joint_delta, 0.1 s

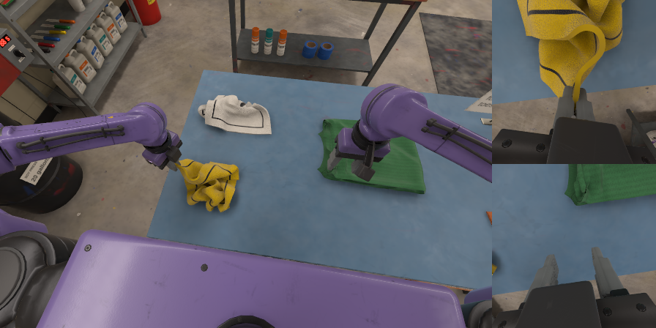R joints 76 62 103 128 -56 -116 104, 397 -201 1040, 0 0 -100, 0 -100 0, 50. L joints 90 76 70 129 -77 -89 -28, 377 274 942, 1 0 -100, -95 33 -1, 7. Torso joints 840. Base. Head 9 63. Camera 113 10 1536, 45 7 -89, 15 -99 0

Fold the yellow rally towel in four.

R500500500500500500500500 L569487524516606421571499 B500500500 E500499
